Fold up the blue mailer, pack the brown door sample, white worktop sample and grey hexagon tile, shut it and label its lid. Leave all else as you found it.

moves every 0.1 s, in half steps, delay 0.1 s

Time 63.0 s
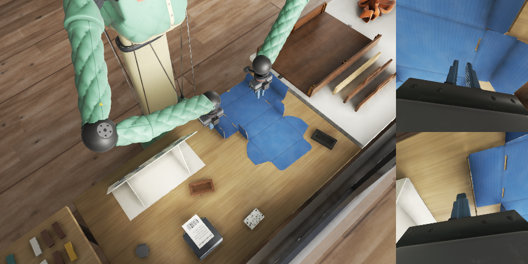C560 R496822440499600500581501558000e402714375 L562823487505600493581500558018e611706589

L568440551509500505495
L575460555505500504500e495454563
L582480559503500503500e492460560
L580500560e490472551
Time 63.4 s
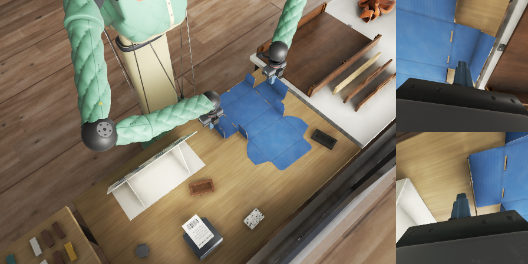C560 R496822440499600500581501558000e402714375 L579810500501600499581500558000e610692608

L571514554
L537546528
L497572501
L484554491
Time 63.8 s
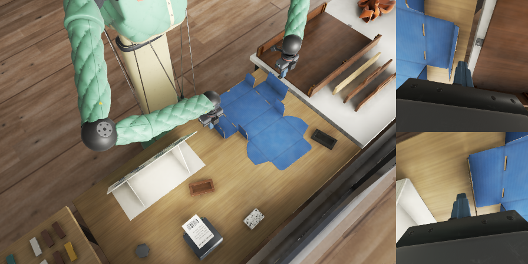C560 R496822440499600500581501558000e402714375 L591815509500600499581500558000e608691614

L491520495
hold
hold
hold
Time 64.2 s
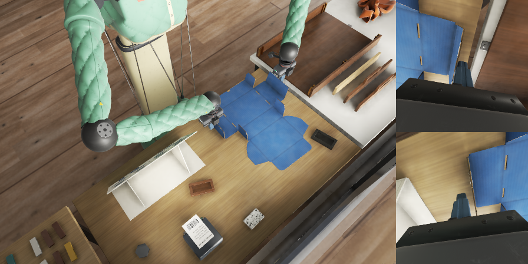C560 R496822440499600500581501558000e402714375 L590823507500600499581500558000e609694610

hold
R501512503501498498500 L495510496502500501500
R505530504 L492526493
R508552507 L488548492
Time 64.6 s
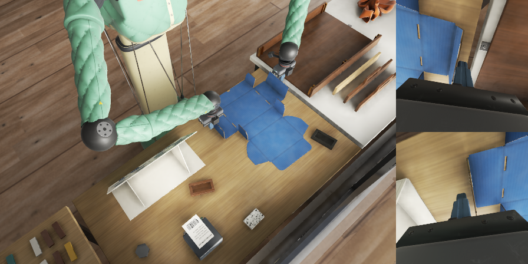C560 R496823440500600500581500559000e402714375 L589823507500600500581500558000e609695609

R512562510e529538520 L485568493
R513544512 L480554492
R513516511499500497500 L482522490
R497504501500500500510 L501488503
